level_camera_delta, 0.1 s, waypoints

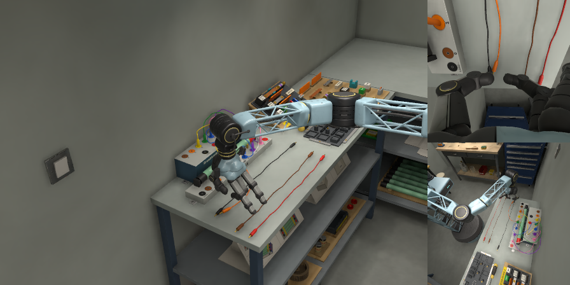R -14 1022 1297, 0 100 5, 77 3 -64, 17, tips 0 -21 158, 30 125 156, 0 19 160, -30 124 158. Base. Camera 1099, -4 52 85, 100 7 0

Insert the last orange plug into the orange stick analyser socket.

R500522490492520495499t500499500i500500500m500500500r500502499 B500500500
